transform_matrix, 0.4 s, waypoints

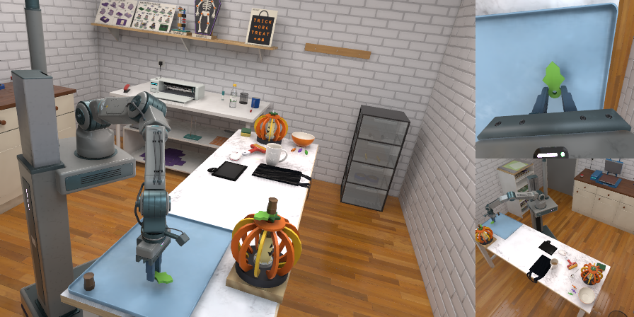R -72 -645 46, 0 -1 -100, -87 -49 0, 25. Base. Camera -506 -1310 738, 68 63 -38, 70 -70 11
matrix: 0.485 -0.874 0.003 -0.072 -0.874 -0.485 -0.006 -0.645 0.007 0.000 -1.000 0.046; gripper: 0.025
base: 0.000 0.000 0.000

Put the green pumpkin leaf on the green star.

matrix: 0.602 -0.798 0.005 0.067 -0.798 -0.602 0.009 -0.575 -0.004 -0.009 -1.000 0.093; gripper: 0.000
